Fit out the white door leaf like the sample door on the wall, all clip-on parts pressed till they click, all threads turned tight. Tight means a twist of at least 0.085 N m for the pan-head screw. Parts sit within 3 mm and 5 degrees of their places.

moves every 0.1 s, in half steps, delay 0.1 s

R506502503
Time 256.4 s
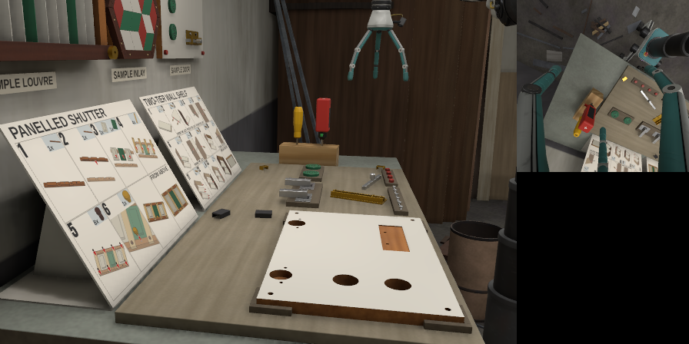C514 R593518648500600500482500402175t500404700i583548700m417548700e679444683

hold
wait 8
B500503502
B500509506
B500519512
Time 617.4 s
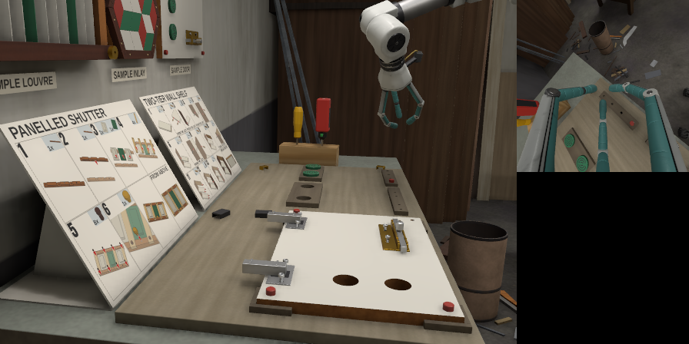C514 R598545589532577555506557418028t500480700i518510699m482511700e654452567

R511528493469486504500e556556516
R508530489469486506500e552560515
R502532486469484506500e546564514
R498532484469484508500e541562512
R495534479471484508500e535564511
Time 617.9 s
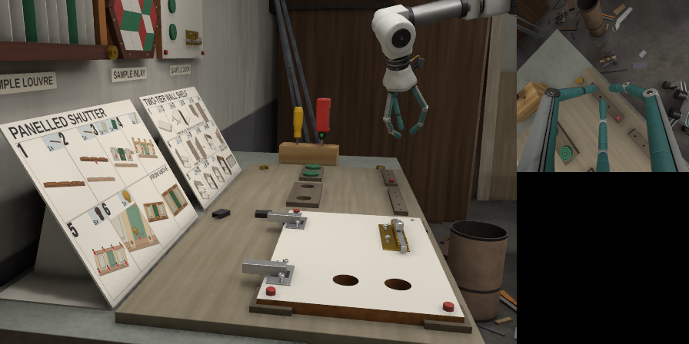C514 R599553587524589539513536408028t500480700i518510699m482511700e667463570

R493532477473484508500e529566510
R489532476475482509500e527562508
R487532476477482509500e519564507
R485530474477482509500e520560505
R484526472479482509500e516558504
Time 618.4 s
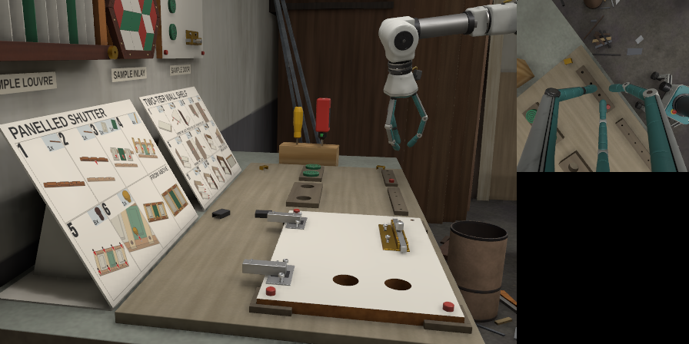C514 R597561582515596522524518405028t500480700i518510699m482511700e674477572

R483524474481484509500e514552502
R483522474483484510500e510550501
R483520475485486510500e504546501
R483516475485486508500e506542501
R485514478487488506500e498538502
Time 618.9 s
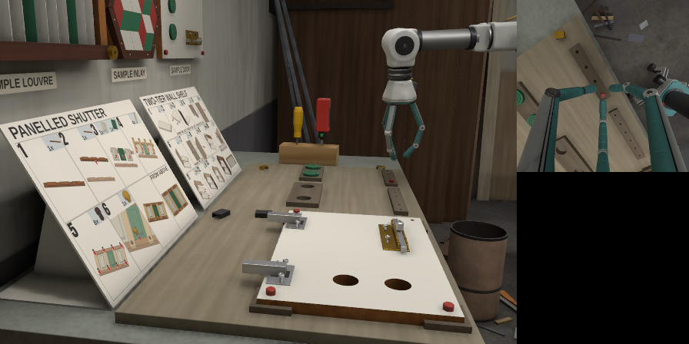C514 R592567575506599509535506407028t500480700i518510699m482511700e677488572

R487510480489490507500e500534500
R488508482491492505500e500530500
R492508485493494505500
R491504489495494503500
R495502491
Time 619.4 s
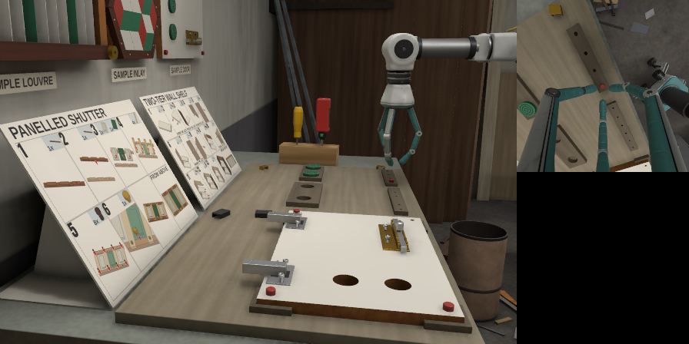C514 R589570571501600501542500409028t500480700i518510699m482511700e678495572

hold
hold
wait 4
R498498498
hold
hold
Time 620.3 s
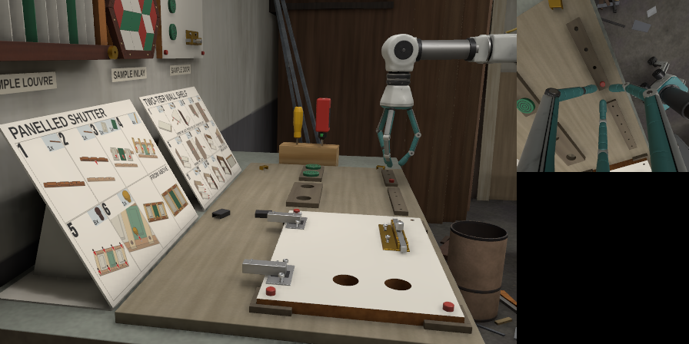C514 R588570570500600500543500410028t500480700i518510699m482511700e678495572

hold
hold
R500514498t500504500i496498500m504497500
R500530498m505497500
R500538498t500501500i499500500m502499500
R500534498t500508498i491495497m510495497
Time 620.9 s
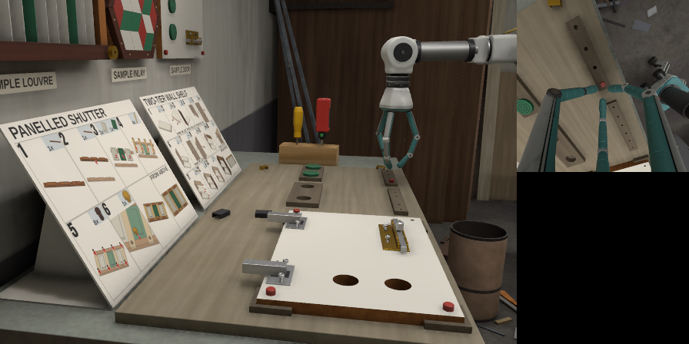C514 R588573570500600500543500410022t500483700i515509699m485509700e677495572

R500520498t500501500i499499500m501500500
Re500512498
hold
hold
hold
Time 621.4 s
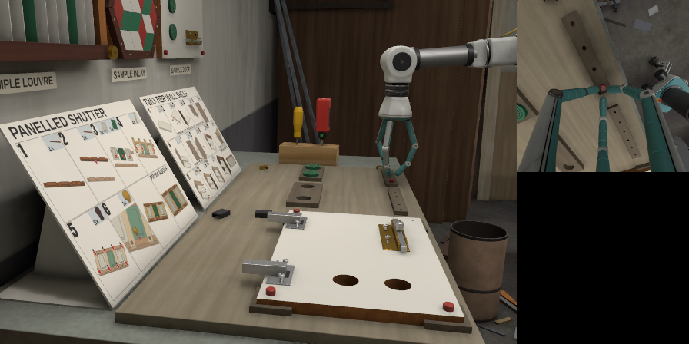C514 R588578570500600500543500410017t500485699i513507699m488508700e677496572

R500498498
R502502498
R502508498
R504510501
R504512501
R504512501e500510500
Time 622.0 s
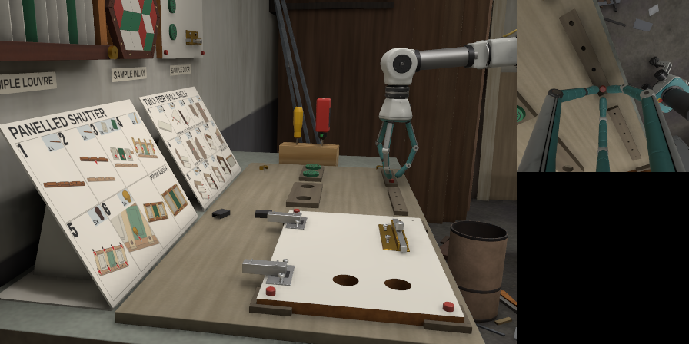C514 R588579570500600500543500410018t500485699i513508699m487508700e677496572

R502512500
R500512500
R500510498
R501506496
R501502496
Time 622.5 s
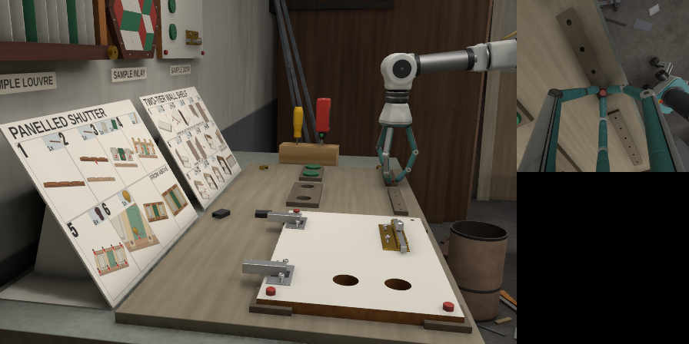C514 R588582571500600500543500410018t500485699i513508699m487508700e677497572

Rm499500500
R500498498
hold
hold
Rm498501500
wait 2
Rt500504500i497498500m503498500
Rt500505500i496498500
Rt500505500i496498500m504498500
Rt500500499i501500500m504498500
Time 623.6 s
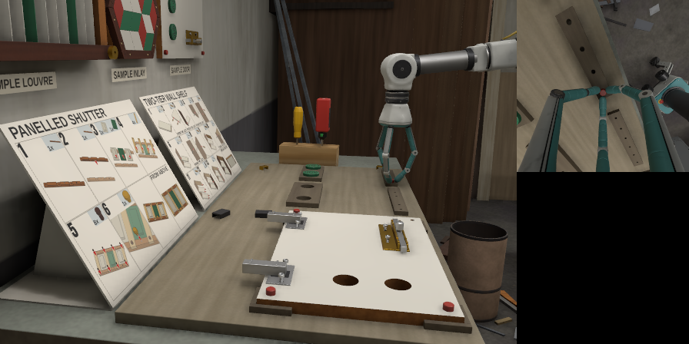C514 R588582571500600500543500410013t500488700i511507700m488507699e677497572

Rt500499500
Rm504498500
R502498498t500505499i494497498m504498498
Rm504498498
hold
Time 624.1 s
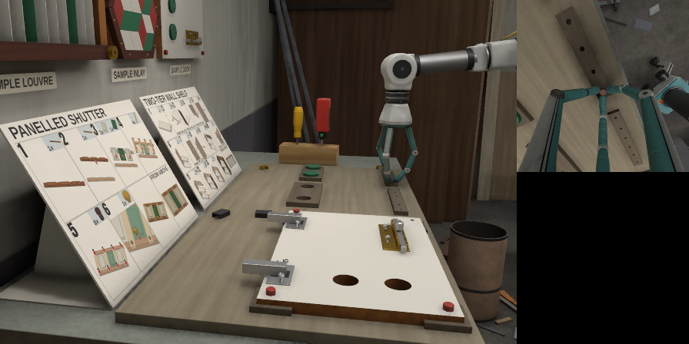C514 R588582571500600500543500410011t500488699i511506699m491505699e677497572

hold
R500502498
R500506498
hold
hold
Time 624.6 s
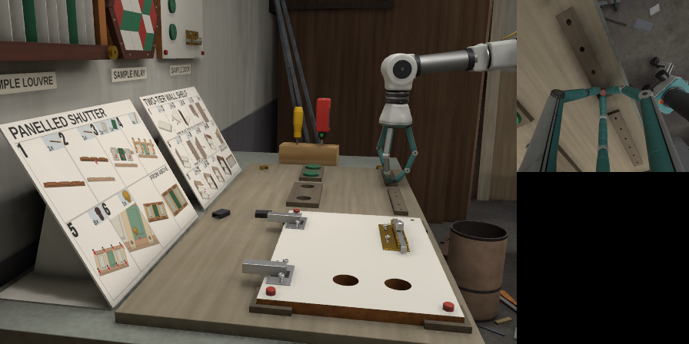C514 R588582571500600500543500410010t500488699i511507699m491505699e677497572

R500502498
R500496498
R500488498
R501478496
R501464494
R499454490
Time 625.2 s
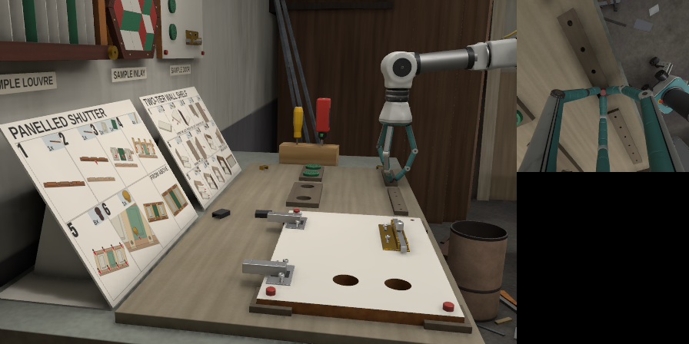C514 R589580571500600500543500410007t500490699i509506698m492505698e677496572

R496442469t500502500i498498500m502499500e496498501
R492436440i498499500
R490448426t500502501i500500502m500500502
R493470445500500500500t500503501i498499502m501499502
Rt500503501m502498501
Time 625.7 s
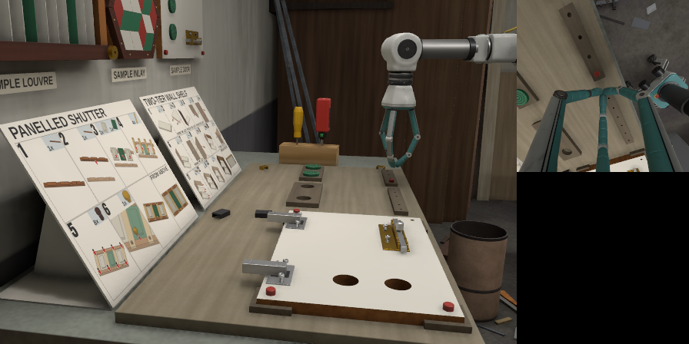C514 R587569562500600500543500410001t500493699i507504699m494504699e676495573

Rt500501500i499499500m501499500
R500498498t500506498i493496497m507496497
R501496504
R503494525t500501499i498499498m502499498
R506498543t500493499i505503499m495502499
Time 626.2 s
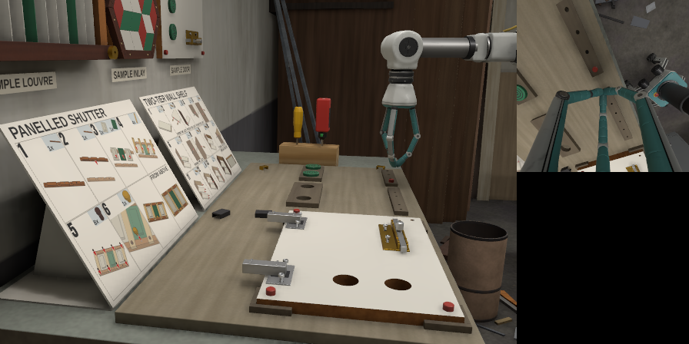C514 R587569561500600500543500410000t500495700i505503700m495503700e675495573

R507522551t500490500i508504500m492504500
R506542545e504510499
R504552529
R502542514m498501500
R502524502i501501500
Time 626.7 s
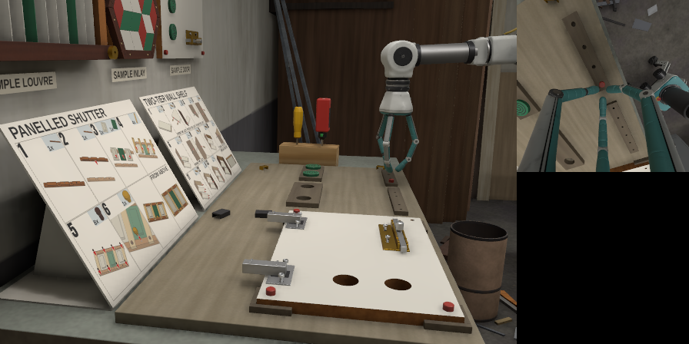C514 R588575570500600500543500410017t500485700i513507700m487507700e677495572

hold
hold
hold
R500500498
R500504500
R502508502
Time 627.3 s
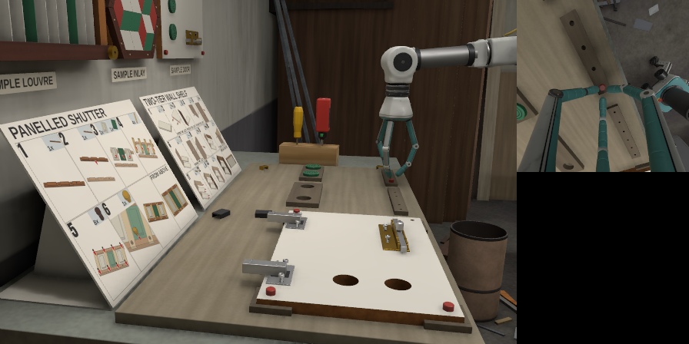C514 R588578570500600500543500410018t500485700i514508700m487508699e677495572

R504510503
R504510503
R504510503
R502510502
R502512500
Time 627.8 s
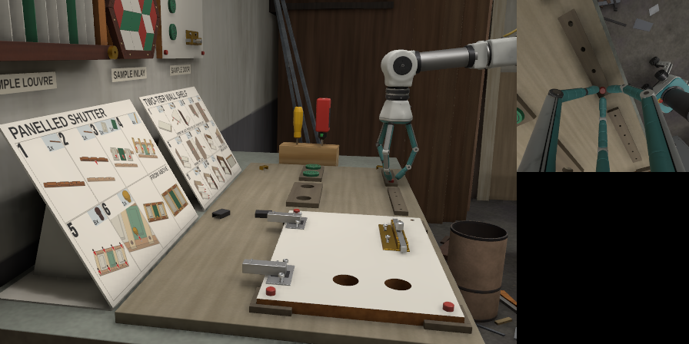C514 R588580571500600500543500410018t500485700i514508700m487508699e677495572

R500512498
hold
hold
R500498498
hold
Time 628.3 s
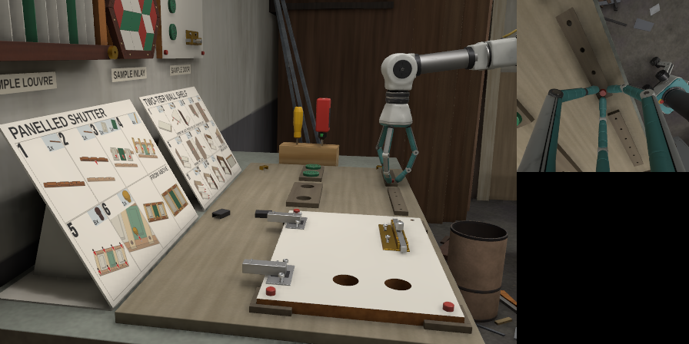C514 R589582571500600500543500410018t500485700i514508699m487508699e677495572

hold
Rt500499500
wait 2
Rt500505500i496498500m504498500
hold
Rt500505500i496498500m504498500
Rt500501500i496497500m501500500
Rt500504498i495497498m505497498
Ri495497498m506497498
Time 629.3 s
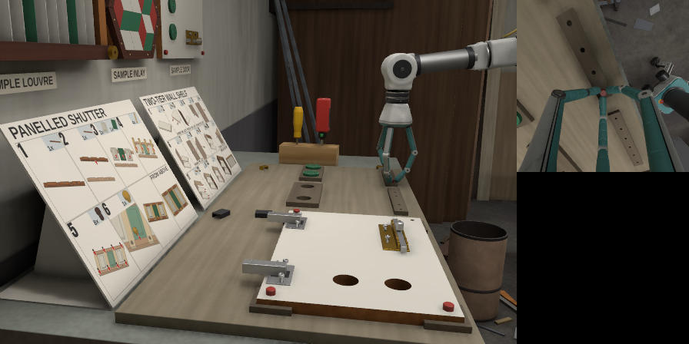C514 R589582571500600500543500410012t500488700i511506700m489506700e677495572

hold
Rm505497498
hold
hold
R500504498
R500510498
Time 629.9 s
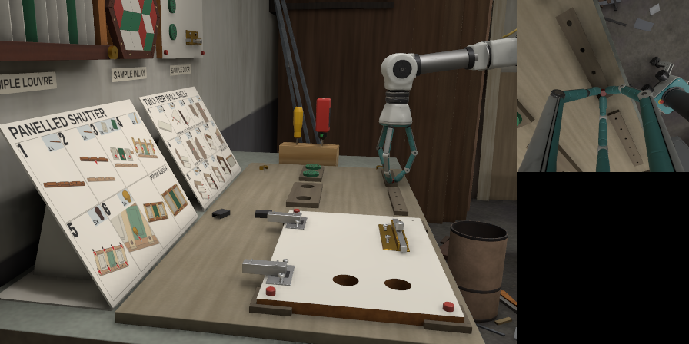C514 R589582571500600500543500410010t500489699i511506699m490506699e677495572

R500510498
R500510498
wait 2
R500506498
R500502498
R500498498
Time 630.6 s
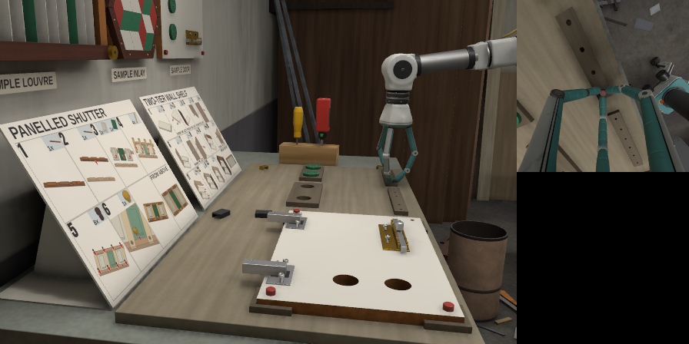C514 R589582571500600500543500410010t500489699i511505699m490505699e677495572

R500494500
R500492498
R500492498
R501490496
R500490498i494498498
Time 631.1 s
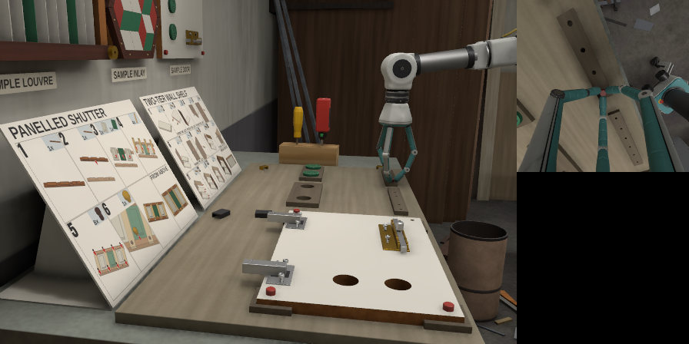C514 R588582571500600500543500410010t500489699i511506699m490506699e677495572

hold
R502494498
hold
hold
hold
